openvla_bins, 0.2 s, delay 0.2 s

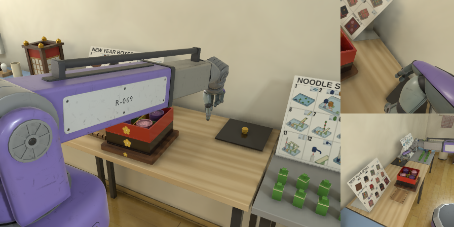R 144 -6 1089, 0 90 44, 16 -44 89, 64, tips 15 8 122, 24 87 123, 6 86 123, -9 31 78, -18 32 70. Base. Camera 619, 0 -89 -45

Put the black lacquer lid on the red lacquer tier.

162 134 142 128 145 137 174 128 128 128 128 128 128 128 128 128 128 128 128 128 128 128 128 128 128
